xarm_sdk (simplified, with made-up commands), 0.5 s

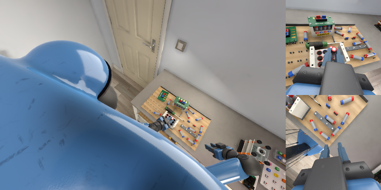R 375 -289 155, 20 26 -95, 78 -62 0, 30. L 376 1 97, 81 -30 -50, -35 -94 1, 17. Base. Camera 80 42 874, 36 32 -88, 66 -75 0
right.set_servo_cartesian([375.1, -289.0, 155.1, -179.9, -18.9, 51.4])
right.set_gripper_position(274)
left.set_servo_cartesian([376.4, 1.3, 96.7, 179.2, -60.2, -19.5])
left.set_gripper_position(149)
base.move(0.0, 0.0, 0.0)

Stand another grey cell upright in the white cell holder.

right.set_servo_cartesian([375.0, -288.7, 155.3, -179.9, -18.9, 51.4])
left.set_servo_cartesian([376.3, 1.1, 79.5, 179.6, -60.2, -19.8])
left.set_gripper_position(285)
base.move(0.0, -0.1, 0.0)
